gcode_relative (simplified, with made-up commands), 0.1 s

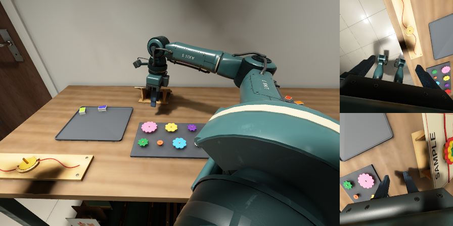R 441 -462 61, 8 10 -99, 42 -90 -5, 38. L 462 4 225, 0 0 -100, 0 -100 0, 110. Base. Head -54 37. Camera 80 -70 397, 47 -65 -60, -81 -59 0

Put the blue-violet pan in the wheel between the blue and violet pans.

T1 G91 G1 X19.5 Y13.1 Z-0.3 A0.2 B-0.3 C1.7 S38.2
